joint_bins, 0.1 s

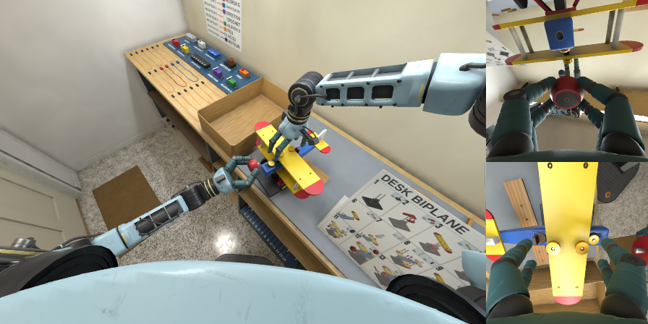R joints 110 24 -127 90 -70 63 111, 501 -117 218, 0 0 -100, -57 82 0, 99, tips 18 -58 132, 19 58 131, -19 58 131, -19 -58 131. L joints 2 35 -46 98 -6 32 -67, 422 1 200, 48 -85 21, 85 52 14, 28, tips 20 21 130, 19 -23 130, -19 -23 130, -19 23 130. Torso joints 856. Base. Head 5 57. Camera 124 7 692, 54 4 -84, 8 -100 0

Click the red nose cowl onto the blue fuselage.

128 128 128 128 128 128 128 227 128 128 128 128 128 128 128 128 128 128 128 128 127 120 128 113 130 137 128 30 128 128 128 128 128 128 128 128 128 128 128 128 128 128 128 128 128 128
